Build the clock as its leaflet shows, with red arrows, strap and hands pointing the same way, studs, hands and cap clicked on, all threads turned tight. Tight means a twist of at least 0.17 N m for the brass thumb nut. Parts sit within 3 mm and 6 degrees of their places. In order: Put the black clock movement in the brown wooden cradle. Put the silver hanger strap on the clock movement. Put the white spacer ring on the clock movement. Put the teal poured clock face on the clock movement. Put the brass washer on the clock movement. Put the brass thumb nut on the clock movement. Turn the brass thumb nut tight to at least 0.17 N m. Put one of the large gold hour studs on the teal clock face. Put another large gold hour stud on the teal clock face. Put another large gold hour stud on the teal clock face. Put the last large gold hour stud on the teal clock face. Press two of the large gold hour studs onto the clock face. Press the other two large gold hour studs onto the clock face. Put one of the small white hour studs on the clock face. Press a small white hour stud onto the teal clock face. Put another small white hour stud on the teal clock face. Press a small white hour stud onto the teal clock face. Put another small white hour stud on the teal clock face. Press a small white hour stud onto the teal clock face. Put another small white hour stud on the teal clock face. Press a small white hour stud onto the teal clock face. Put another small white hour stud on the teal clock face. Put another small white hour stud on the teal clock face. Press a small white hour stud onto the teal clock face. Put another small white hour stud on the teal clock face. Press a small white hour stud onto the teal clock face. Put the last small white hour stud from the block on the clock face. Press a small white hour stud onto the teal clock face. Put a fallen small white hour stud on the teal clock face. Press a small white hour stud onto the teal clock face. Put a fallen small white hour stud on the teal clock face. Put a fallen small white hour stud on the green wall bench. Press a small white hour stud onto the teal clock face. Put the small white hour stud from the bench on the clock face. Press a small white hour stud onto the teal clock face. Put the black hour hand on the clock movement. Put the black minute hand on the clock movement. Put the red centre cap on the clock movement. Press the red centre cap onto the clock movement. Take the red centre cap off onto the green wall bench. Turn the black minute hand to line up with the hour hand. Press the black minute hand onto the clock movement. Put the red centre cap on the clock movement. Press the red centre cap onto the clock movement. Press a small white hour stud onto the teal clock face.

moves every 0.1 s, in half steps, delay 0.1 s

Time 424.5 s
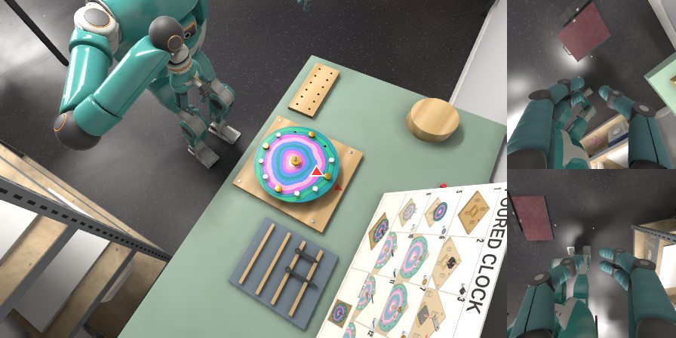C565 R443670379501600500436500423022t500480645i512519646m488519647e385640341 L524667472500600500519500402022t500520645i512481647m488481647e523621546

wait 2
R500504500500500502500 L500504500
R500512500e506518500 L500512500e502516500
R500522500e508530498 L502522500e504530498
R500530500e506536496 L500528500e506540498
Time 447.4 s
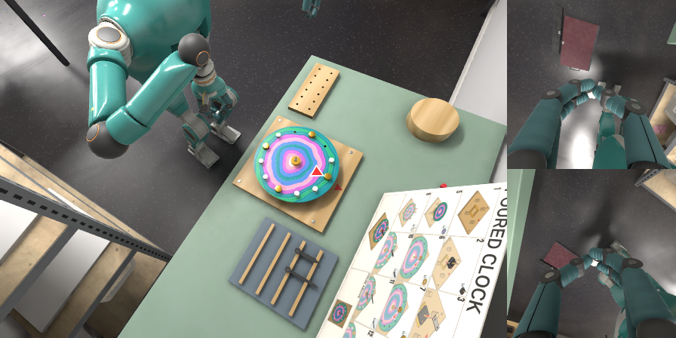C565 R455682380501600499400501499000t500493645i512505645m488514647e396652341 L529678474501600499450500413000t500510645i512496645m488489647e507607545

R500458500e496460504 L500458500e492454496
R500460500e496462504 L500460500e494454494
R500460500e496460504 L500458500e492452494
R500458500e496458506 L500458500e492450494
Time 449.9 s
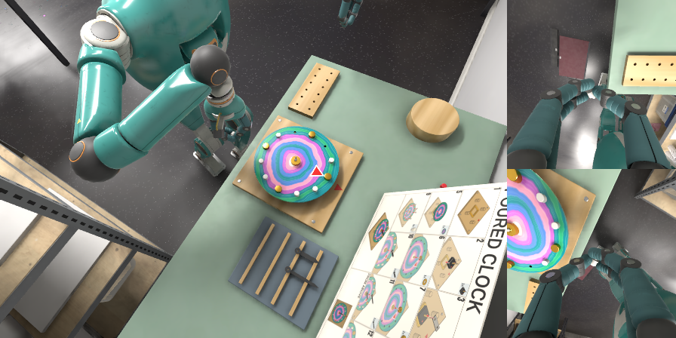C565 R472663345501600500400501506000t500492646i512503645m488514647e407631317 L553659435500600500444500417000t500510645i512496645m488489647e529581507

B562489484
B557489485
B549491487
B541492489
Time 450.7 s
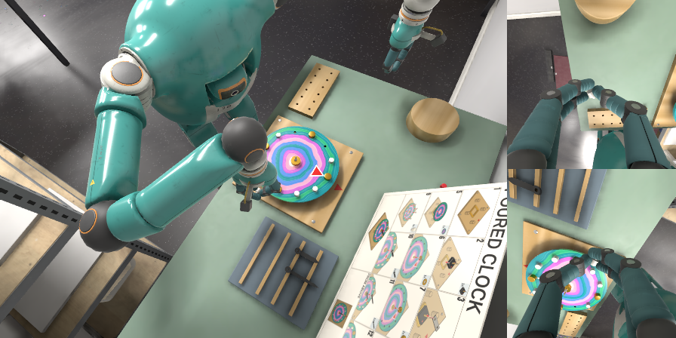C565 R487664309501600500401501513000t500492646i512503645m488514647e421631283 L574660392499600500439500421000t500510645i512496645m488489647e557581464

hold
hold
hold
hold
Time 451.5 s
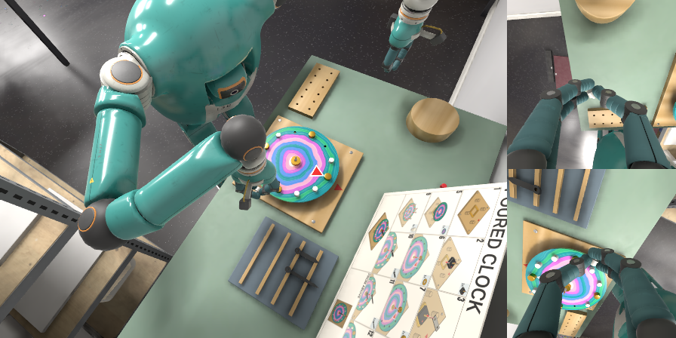C565 R487663310501600499401501514000t500492646i512503645m488514647e421631283 L573659393500600500439500421000t500510645i512496645m488489647e557581463

R559500563502516500500e564448513
R569500575502518500500e582456521
R575498579502520500500e596476529
R577500579502520500500t500505498e599490535
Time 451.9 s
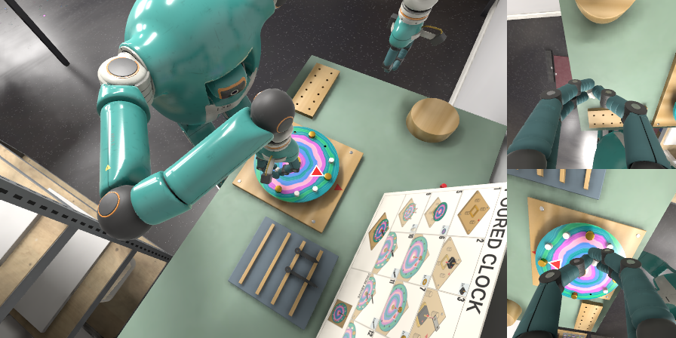C565 R500663324501600499403501525000t500493645i512503645m488514647e434622286 L573659393500600500439500421000t500510645i512496645m488489647e557581463

R577510581500520500500
R575516579500518500500
R573520579502518500500
R573526577502518500500
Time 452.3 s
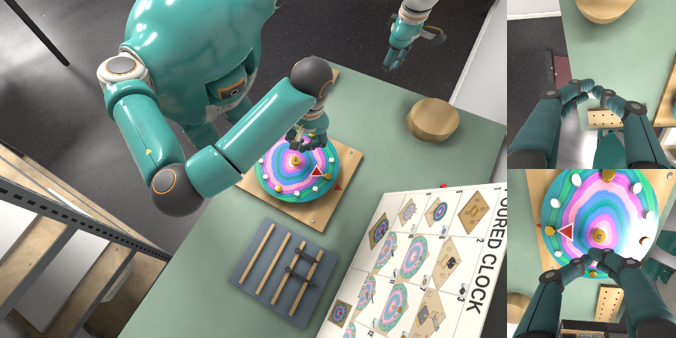C565 R517666341500600500408500539000t500493645i512503645m488514647e456621295 L573659393500600500439500421000t500510645i512496645m488489647e557581463

R573528577500518498500
R573532577500520498500
R573536575502520498500
R567542571502518500500
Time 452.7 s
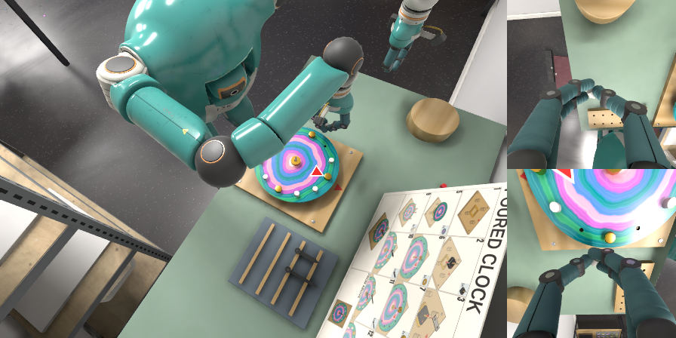C565 R533672358500600500415500552000t500493645i512503645m488514647e473623309 L573659393500600500439500421000t500510645i512496645m488489647e557581463

R561544565500516500500
R553544555500512500500
R532538532500506498500
R510534510
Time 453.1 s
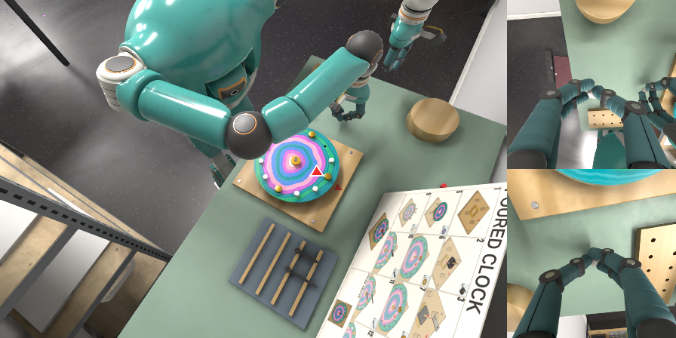C565 R545682371499600500421499561000t500493645i512503645m488514647e485627325 L574659393500600500439500421000t500510645i512496645m488489647e557581463

R500526500
R498518500
R500510500
R500504500
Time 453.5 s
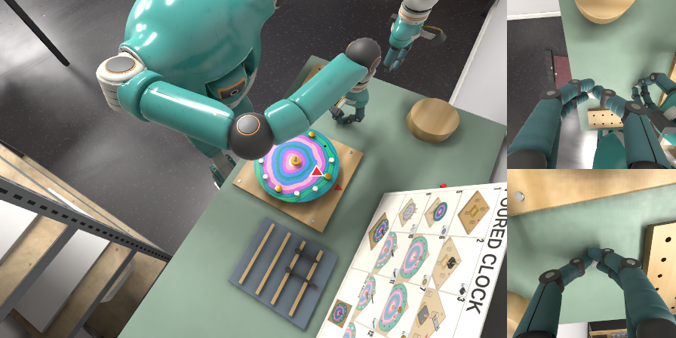C565 R546686372500600500421500561000t500493645i512503645m488514647e486630326 L573659393500600500439500421000t500510645i512496645m488489647e557581463

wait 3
R500502500t500503499m500496499
Rt500499500i500499500m500499500
R500500500t500498500i500502500m500501500
Rt500497500i500503500m500503500
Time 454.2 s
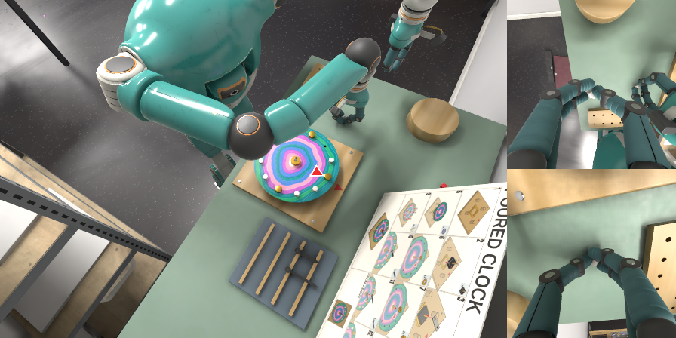C565 R546686372500600500421500561000t500493645i512503645m488515647e486630326 L573659393500600500439500421000t500510645i512496645m488489647e557581463

Rt500496500i500505500m500504500
Rt500490500i500511501m500508500
Rt500486500i500513501m500509500
R500496500t500487500i500511501
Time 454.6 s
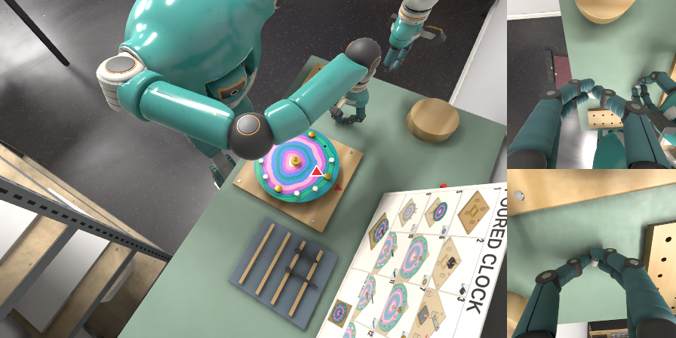C565 R546686372500600500421500561009t500487645i512508645m488519647e486630326 L573659393500600500439500421000t500510645i512496645m488489647e557581463

R500484500t500494500
R500470500t500501500m500501500
R500466500i500502500m500497500
R500468498t500502500m500495500
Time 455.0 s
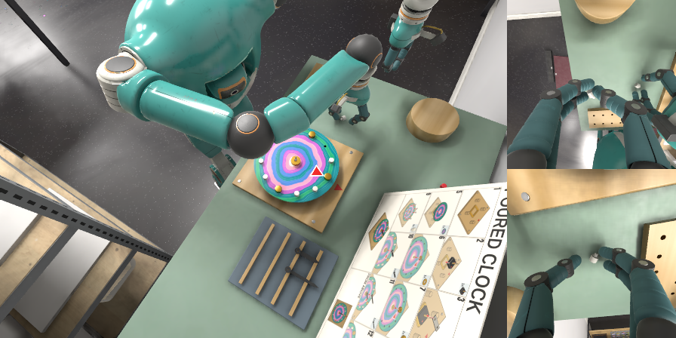C565 R546683372500600500421500561028t500477645i512519646m488525647e486628326 L573659393500600500439500421000t500510645i512496645m488489647e557581463

R500480498m500495500
hold
hold
hold
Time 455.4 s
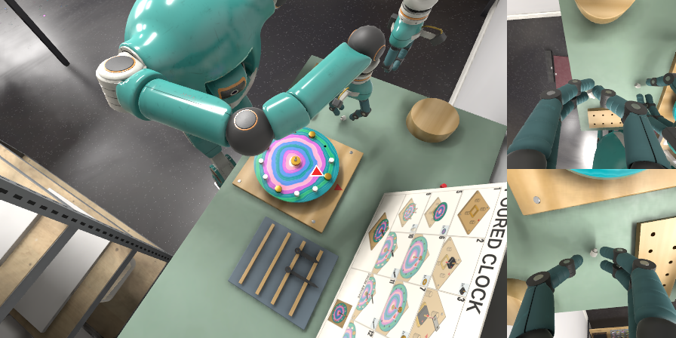C565 R545679371500600500421500561024t500479645i512520646m488520647e486626326 L573659393500600500439500421000t500510645i512496645m488489647e557581463

Le514518508
Le526534514
L500502500e528540514
Le524538510
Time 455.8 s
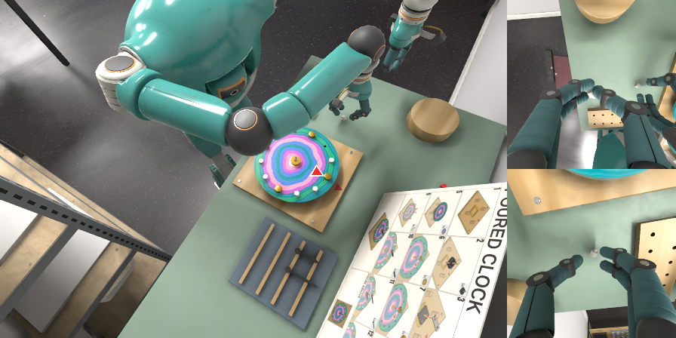C565 R545679371500600500421500561024t500479645i512520646m488520647e486625326 L573659393500600500439500421000t500510645i512496645m488489647e560584465

Le522536508
L500500498e520532506
Le516528506
Le514528504
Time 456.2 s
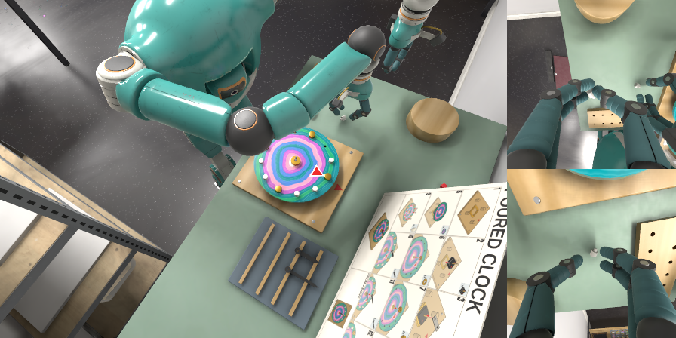C565 R545679371500600500421500561024t500479645i512520646m488520647e486625326 L573659393500600500439500421000t500510645i512496645m488489647e565592467

Le514528504
Le512524502
Le510520502
Le508518500
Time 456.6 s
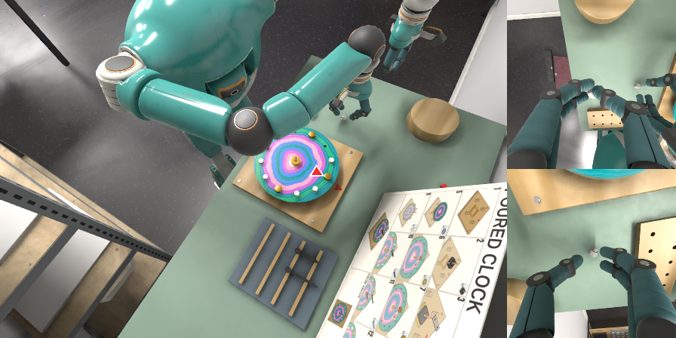C565 R545679371500600500421500561024t500479645i512520646m488520647e486625326 L574659393500600500439500421000t500510645i512496645m488489647e567598468

Le508520500
Le508520502
Le508520500
L498500498e508520498
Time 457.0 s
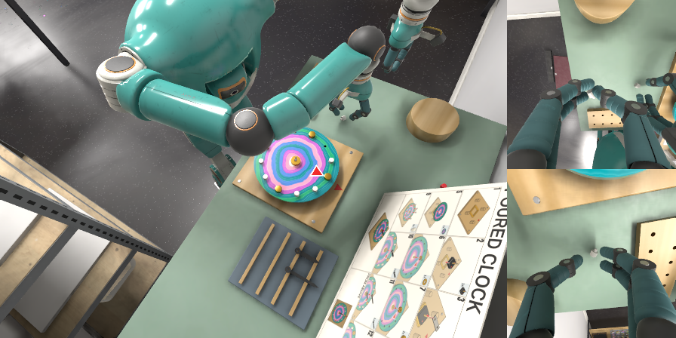C565 R545679371500600500421500561024t500479645i512520646m488520647e486626326 L574659393500600500439500421000t500510645i512496645m488489647e569602468

L498500498e508520498
Le506516500
Le506516498
hold
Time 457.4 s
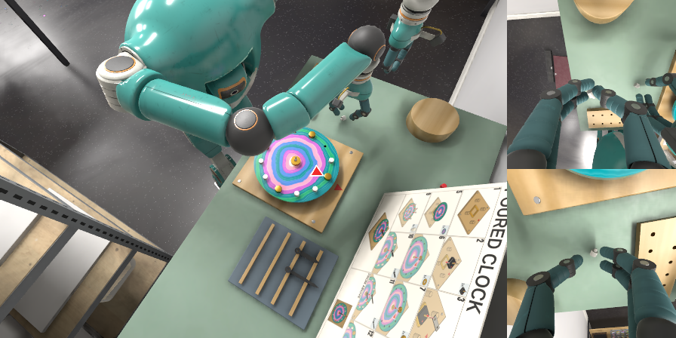C565 R545679371500600500421500561024t500479645i512520646m488520647e486626326 L573659393500600500439500421000t500510645i512496645m488489647e571606468

hold
hold
R490492480506498498500t500493500i500507500m500507500
R477480456512494494500t500487500i500513500m500513500
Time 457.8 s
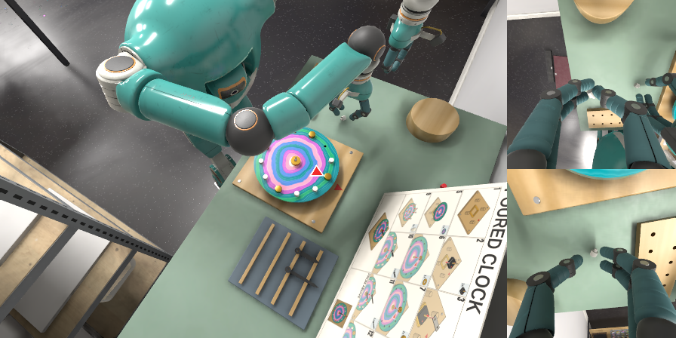C565 R545679371500600500421500561024t500479645i512520646m488520647e486626326 L573659393500600500439500421000t500510645i512496645m488489647e571607468

R463468427520490492500
R451460407524486488500
R444462395526484486500
R442468391528484486500
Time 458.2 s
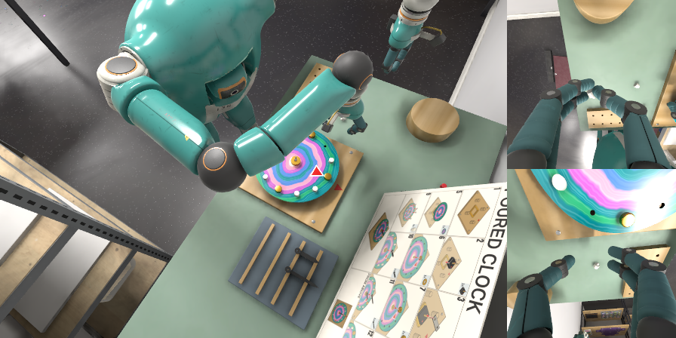C565 R537672355507598516416498554049t500466645i512532647m488532647e473627308 L573659393500600500439500421000t500510645i512496645m488489647e571607468

R444478391528484486500
R444488389526484484500
R446500397524484484500
R455512413522486486500
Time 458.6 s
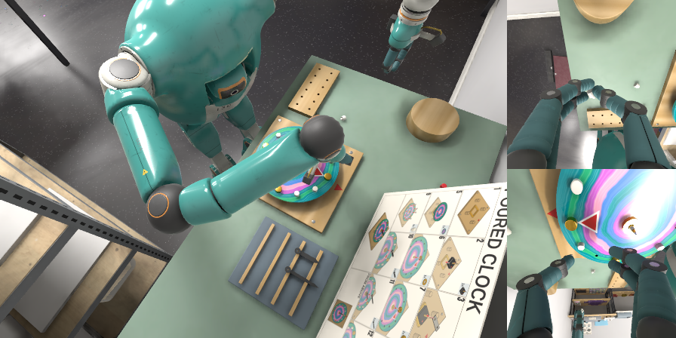C565 R525667331516592537410498543050t500466645i512533647m488533647e449633291 L573659393500600500439500421000t500510645i512496645m488489647e571607468

R471520442514492490500
R486524472506496496500
R496516490
R500506498500500500500
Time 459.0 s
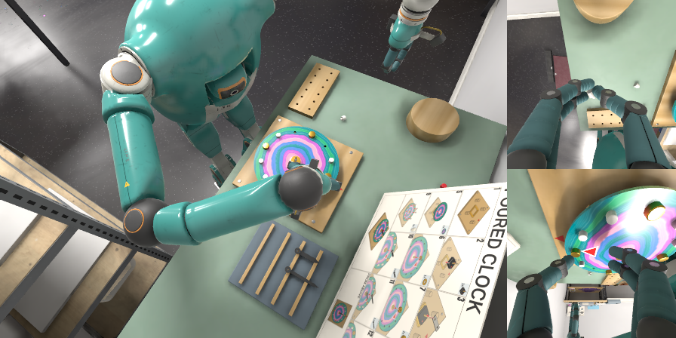C565 R519671321519587547407500537050t500466645i512533647m488533647e436640286 L573659393500600500439500421000t500510645i512496645m488489647e571607468

hold
hold
hold
L500500500500502500500
L502500502
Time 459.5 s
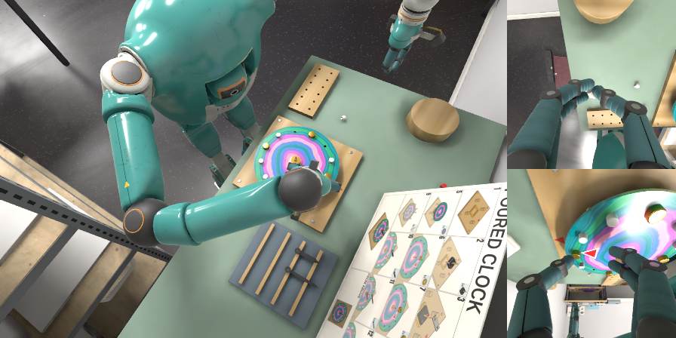C565 R519672321519587546407500537050t500466645i512533647m488533647e436640286 L573659393500600500439500421000t500510645i512496645m488489647e571607468

L504500502500502498500
L506498504500504496500
L508498506500508494500
L510500506498510492500
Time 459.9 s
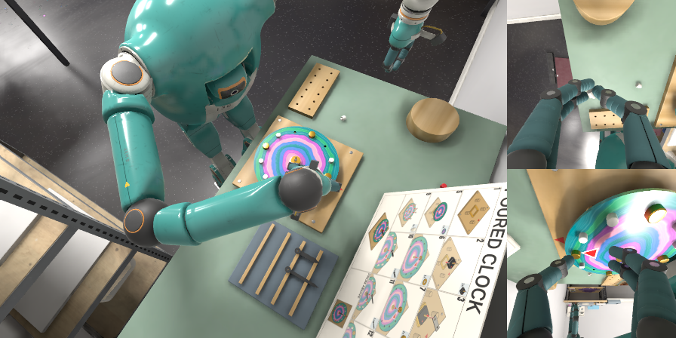C565 R519672321519587546407500537050t500466645i512533647m488533647e436640286 L574659394502600500437501423000t500510645i512496645m488489647e571607468

L512500508498512492500e494492514
L516498510498514490500e492490518
L518498512496516488500e490490522
L518502514496518486500e490494526
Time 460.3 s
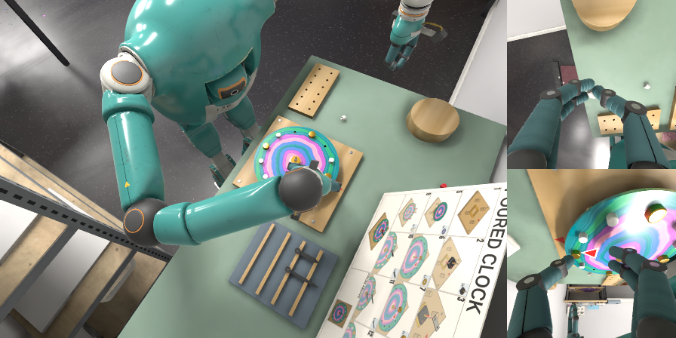C565 R519672321519587546407500537050t500466645i512533647m488533647e436640286 L578659395509600498430504429000t500510645i512496645m488489647e570606471

L518502514496522484500e490498530
L518506514494524482500e489500534
L518508512490526480500
L516512512488530478500
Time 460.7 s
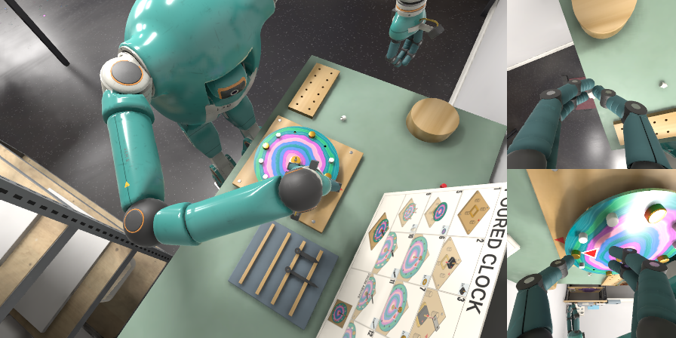C565 R519672321519587546407500537050t500466645i512533647m488533647e436640286 L582660398520597491420511441000t500510645i512496645m488489647e568605477

L514516510486534476500
L510520504482540474500e485538556
L504526494478546472500e485562562
L496532478470556470500e481582572
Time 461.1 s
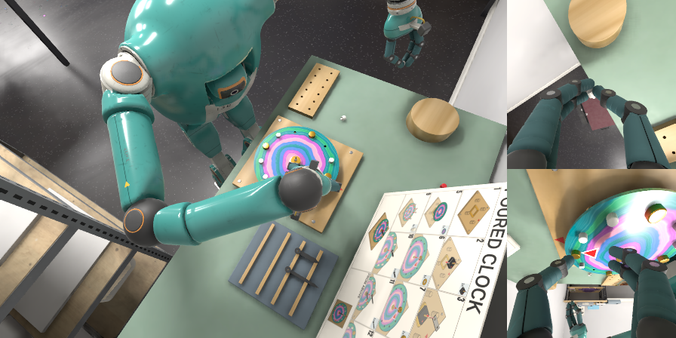C565 R519672321519587546407500537050t500466645i512533647m488533647e436640286 L585663399533591474411521461000t500510645i512496645m488489647e564609488

L483536464464564471500e477596568
L471534454462564477500e477600554
L461528445462562483500e483590534
L455522437464558487500e490578512
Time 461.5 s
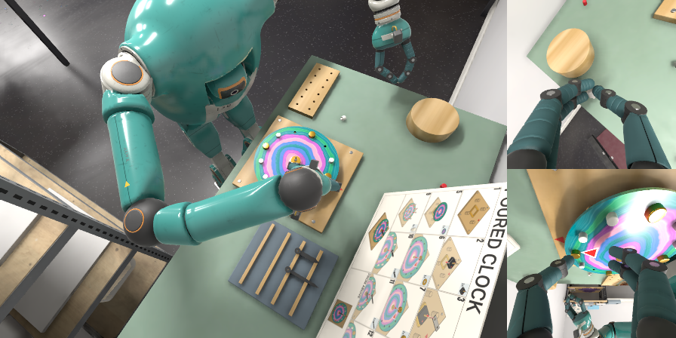C565 R519672321519587546407500537050t500466645i512533647m488533647e436640286 L581670390529573437406534496000t500510645i512496645m488489647e560628501

L451514435466554491500e502566494
L449506437470548496500e510558482
L449506441476540500500e516554476
L449500445478536500500e517550466
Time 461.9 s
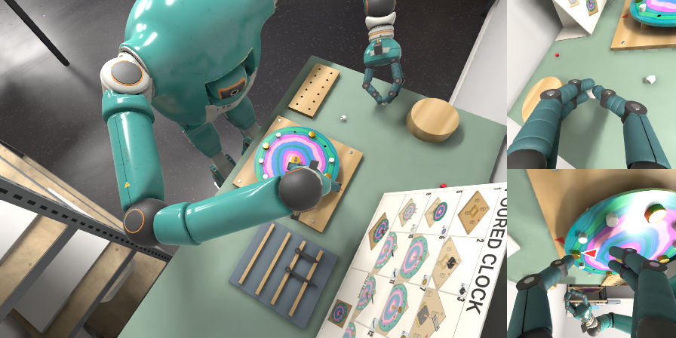C565 R519672321519587546407500537050t500466645i512533647m488533647e436640286 L570672376504554416412542523000t500510645i512496645m488489647e560643500

L449496449480532502500e517548464
L447492451482530502500e517546460
L445490453484530502500e517546458
L443488455484528504500e517540454
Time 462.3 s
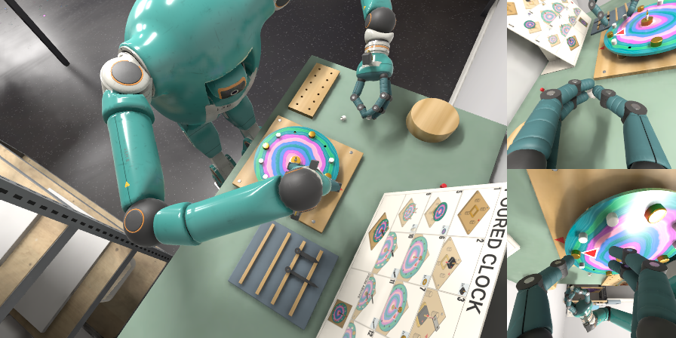C565 R519672321519587546407500537050t500466645i512533647m488533647e436640286 L558671365483541411419546537000t500510645i512496645m488489647e564653492

L441488457486526506500e517534452
L443486461488524504500e517528452
L445484465488522504500e515522454
L448484469490518504500e513518456
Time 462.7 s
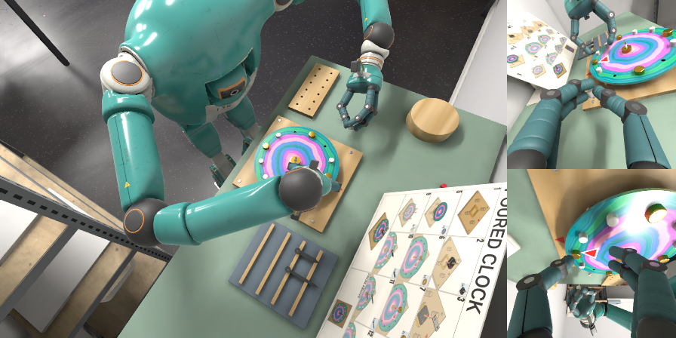C565 R519672321519587546407500537050t500466645i512533647m488533647e436640286 L545668355464531412426547547000t500510645i512496645m488489647e568661482

L452484473492516504500e511514460
L456486479492514504500e509510464
L462486483494512504500e510506470
L468490486496510504500e508506474
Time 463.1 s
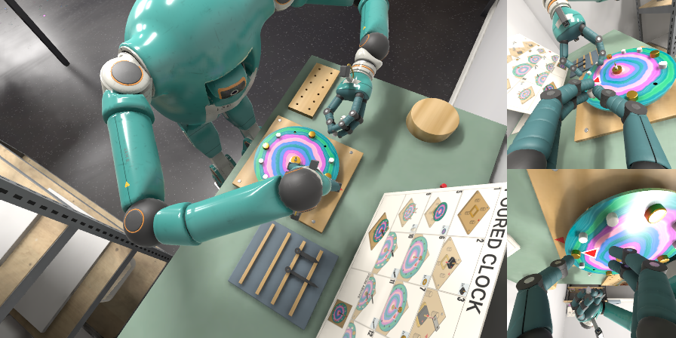C565 R519672321519587546407500537050t500466645i512533647m488533647e436640286 L535664350453524415430548552000t500510645i512496645m488489647e571664473

L474492488496508502500e506504480
L482494492e504502486
L492496496498502500500e502500494
hold
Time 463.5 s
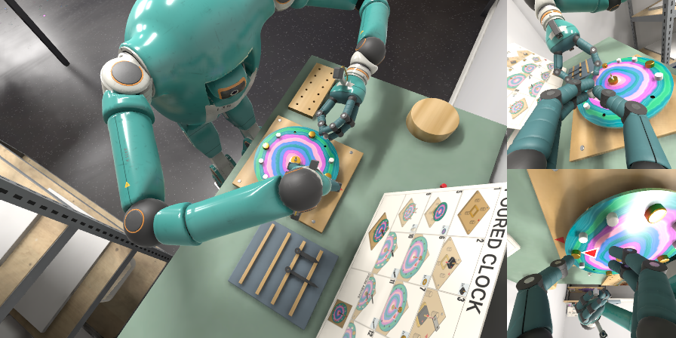C565 R519672321519587546407500537050t500466645i512533647m488533647e436640286 L530663348449522417432549554000t500510645i512496645m488489647e572664469

L500500500
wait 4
L500500502
hold
hold
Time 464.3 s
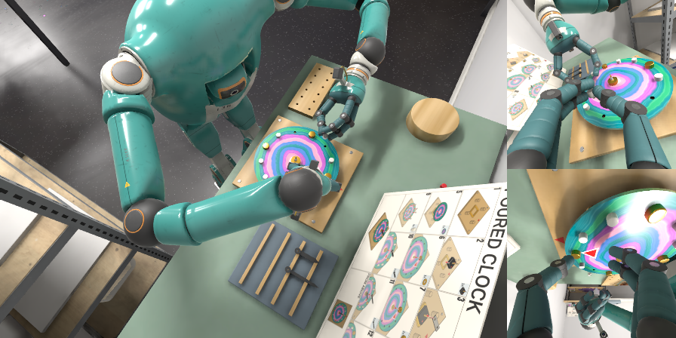C565 R519672321519587546407500537050t500466645i512533647m488533647e436640286 L530662348449522417432549555000t500510645i512496645m488489647e572664469

L500502500
L502510502
L504522502
L506528502
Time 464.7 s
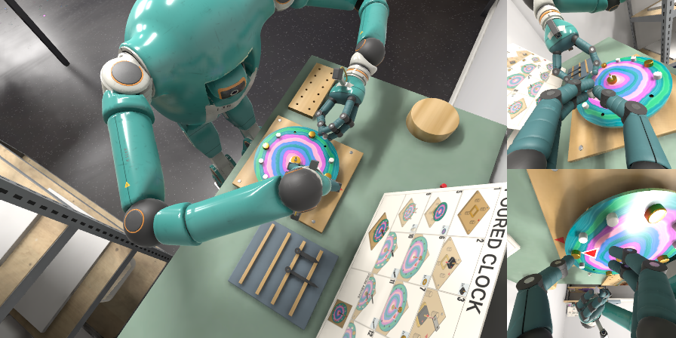C565 R519672321519587546407500537050t500466645i512533647m488533647e436640286 L530664348449522417432549555000t500510645i512496645m488489647e572665469

L506528504500502502500
L506526504
L504526502502500500500
L502520500
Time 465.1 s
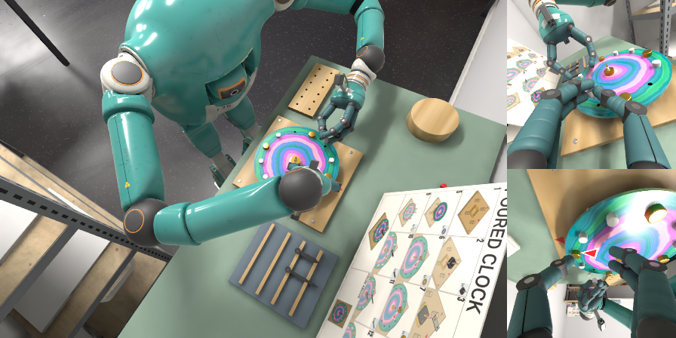C565 R519672321519587546407500537050t500466645i512533647m488533647e436640286 L531670349448521417432548555000t500510645i512496645m488489647e569670470

L500516500
L500510500
hold
hold
